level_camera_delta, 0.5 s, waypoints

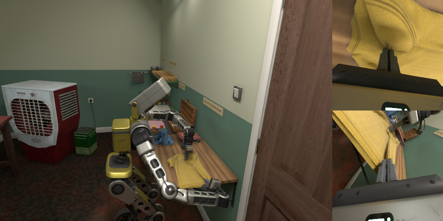R 271 794 1052, -21 18 96, 25 -94 22, 2. L 167 792 1313, -7 100 -1, 21 0 -98, 3. Base. Camera 1570, 1 31 95, 100 -3 0

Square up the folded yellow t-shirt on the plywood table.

R498501499500501501499 L492500497501492498497 B500500500
